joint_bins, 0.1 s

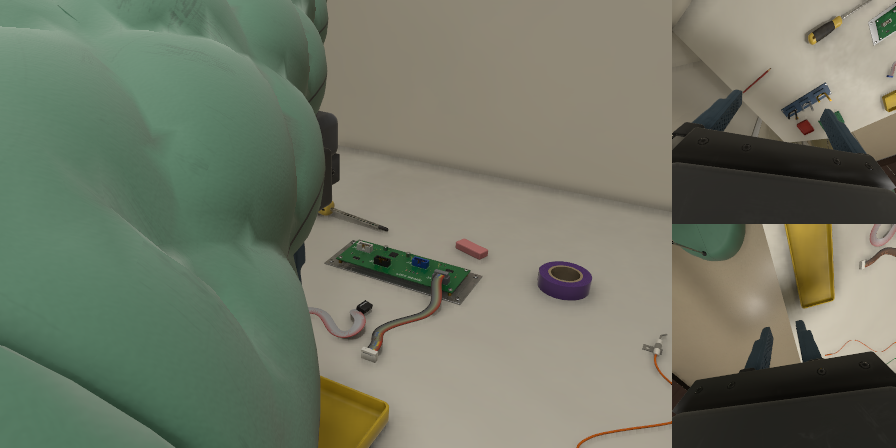R joints 104 32 -88 112 -76 94 -56, 662 -17 190, 0 0 -100, 70 72 0, 33. L joints 139 -11 115 100 44 74 109, 629 625 311, 0 0 -100, 0 -100 0, 110. Torso joints 541. Camera 646 -388 431, 15 88 -45, 98 -17 -1

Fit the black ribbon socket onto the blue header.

129 124 125 124 129 126 153 77 128 128 128 128 128 128 128 255 128
